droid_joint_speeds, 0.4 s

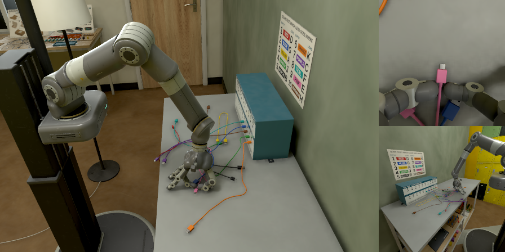R joints 28 56 23 108 132 -45 70, 524 -145 5, -11 -23 -97, -94 33 3, 6, tips 0 -17 157, 30 106 172, 0 12 159, -30 122 159. Torso joints 890. Base. Camera 509 -1015 893, 0 83 -55, 100 -4 -5

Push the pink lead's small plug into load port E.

[0.03, -0.09, 0.04, 0.05, 0.07, -0.04, -0.04, 1.00, 0.000, 0.007, -0.001, 0.000, 0.000, 0.000, 0.000, -0.005, -0.002, 0.000, -0.008, 0.007, 0.000, 0.000, 0.000, 0.000]
